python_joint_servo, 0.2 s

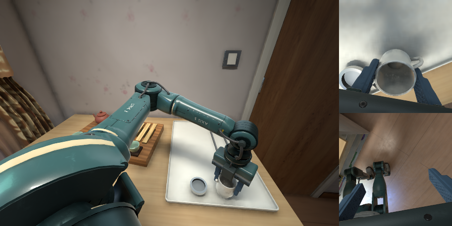R joints -4 122 30 109 -52 100 -148, 336 -344 1115, 0 0 -100, 0 -100 0, 110. L joints 97 41 -103 114 -89 80 77, 406 145 853, 1 0 -100, 9 -100 0, 57. Torso joints 314. Base. Head 50 29. Camera 88 69 1269, 57 67 -48, 76 -65 0
right.servo_j([-0.073, 2.122, 0.528, 1.903, -0.899, 1.746, -2.576])
right.gripper.move(0.110)
left.servo_j([1.692, 0.722, -1.806, 1.994, -1.561, 1.393, 1.348])
left.gripper.move(0.057)
torso.move(0.314)
base.move(0.000, 0.000, 0.000)
head.move(0.864, 0.500)

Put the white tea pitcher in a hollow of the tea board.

right.servo_j([-0.071, 2.121, 0.527, 1.904, -0.899, 1.747, -2.576])
left.servo_j([1.705, 0.724, -1.795, 1.997, -1.544, 1.407, 1.347])
left.gripper.move(0.047)
head.move(0.866, 0.500)
